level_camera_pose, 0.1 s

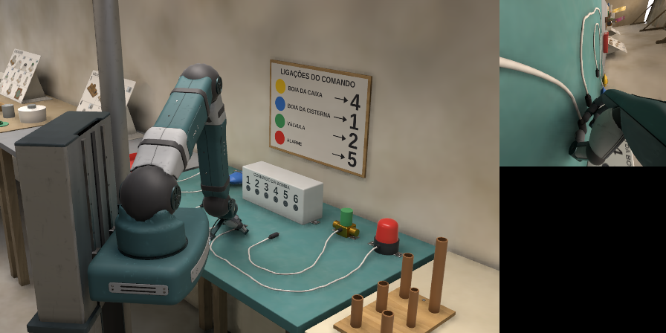R -23 756 1619, 61 72 34, -44 -5 90, 9, tips 17 29 106, 18 63 108, 6 44 75. Base. Camera 757, 0 32 95, 100 0 0
R494689655561572534456495590009t500500500i500500500m500500500 B500500500

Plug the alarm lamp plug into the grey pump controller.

R494689655561572534456495590010t500497500i501495500
